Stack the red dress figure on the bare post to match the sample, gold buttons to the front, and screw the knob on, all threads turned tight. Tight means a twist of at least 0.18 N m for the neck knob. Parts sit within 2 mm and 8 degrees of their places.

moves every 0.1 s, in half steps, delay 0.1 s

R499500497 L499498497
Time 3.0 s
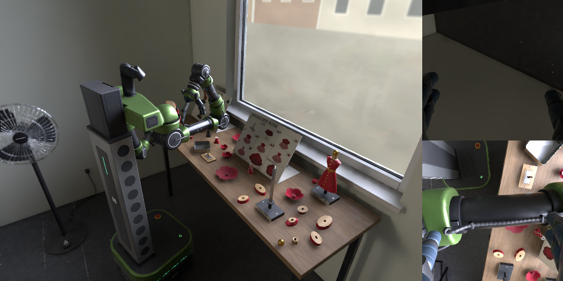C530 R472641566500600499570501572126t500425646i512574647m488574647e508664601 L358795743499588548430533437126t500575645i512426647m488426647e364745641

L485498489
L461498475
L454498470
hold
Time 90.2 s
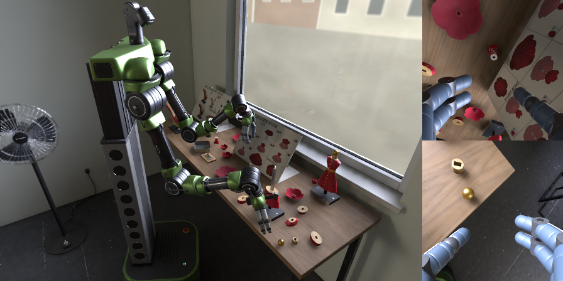C530 R550708437530587461492462408056t500463646i512536646m488536646e457680475 L551678567514599490560500580052t500535646i512466647m488466647e467674582

R475510573464412500500
R475510573462412501500
R477508572461412499500
R478508569462410501500
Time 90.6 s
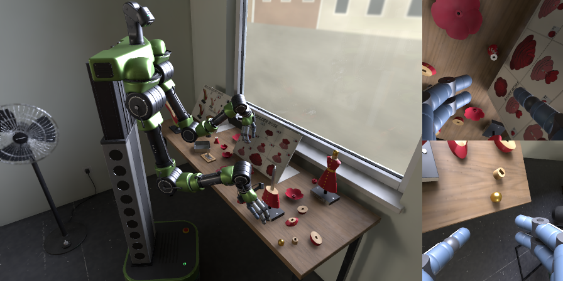C530 R547710449550579464537443426056t500463646i512536646m488536646e448683481 L551678567514599490560500580052t500535646i512466647m488466647e467674582

R478508569463410503500
R479506567462410505500
R479506567462412507500
R481504566463412509500
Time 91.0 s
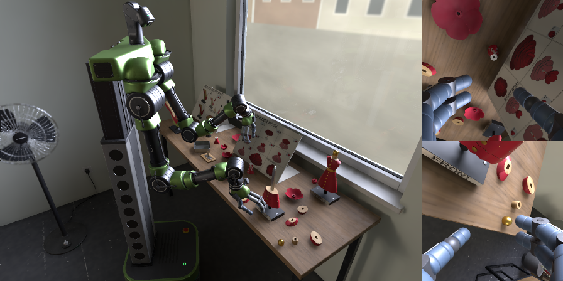C530 R544711461565573478566432469056t500463646i512536646m488536646e439684485 L551678567514599490560500580052t500535646i512466647m488466647e467674582

R483504566464412511500
R483504564462412514500
R483504564460412514500
R483504564460412514500
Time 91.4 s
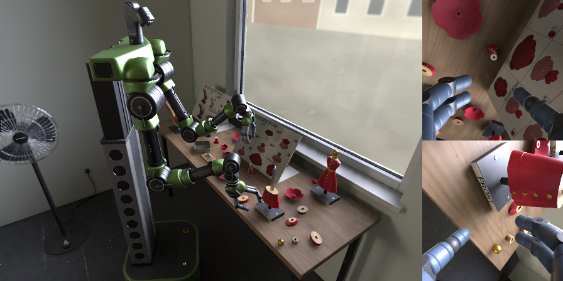C530 R542712473566575497574435521056t500463646i512536646m488536646e436684486 L551678567514599490560500580052t500535646i512466647m488466647e467674582

R484504563460412514500
R486504562460412514500
R488506560460412512500
R488508560461412510500
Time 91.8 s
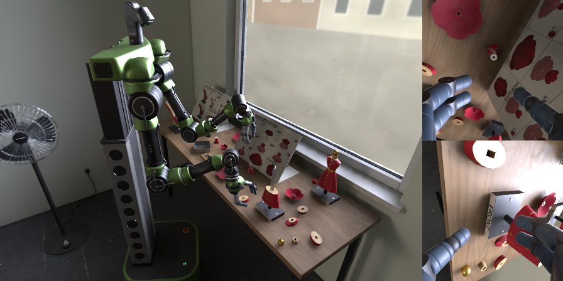C530 R540713484557581512555452569056t500463646i512536646m488536646e435684486 L551678567514599490560500580052t500535646i512466647m488466647e467674582

R487510558461414510500
R489512557461414510500
R491516557460412508500
R492520554460414508500
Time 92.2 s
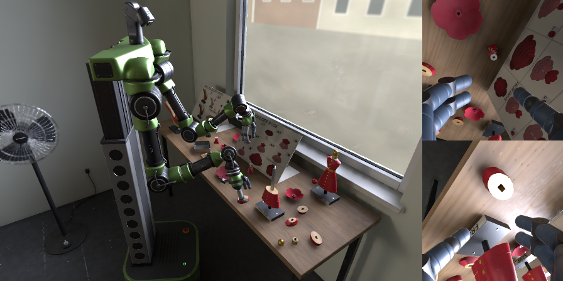C530 R538715494543588518514474595056t500463646i512536646m488536646e434684486 L551678567514599490560500580052t500535646i512466647m488466647e467674582

R491524546464424507500
R492524537472438504500
R496518523482460502500
hold
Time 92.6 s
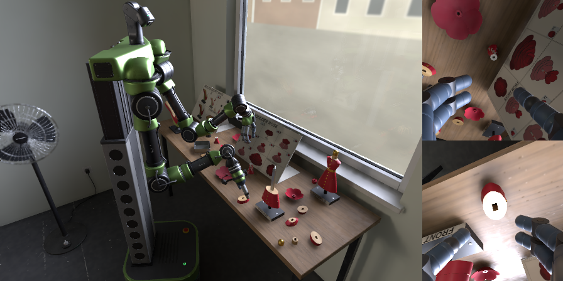C530 R537719502530594516470494595056t500463646i512536646m488536646e434684486 L551678567514599490560500580052t500535646i512466647m488466647e467674582

hold
hold
hold
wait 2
R497498499
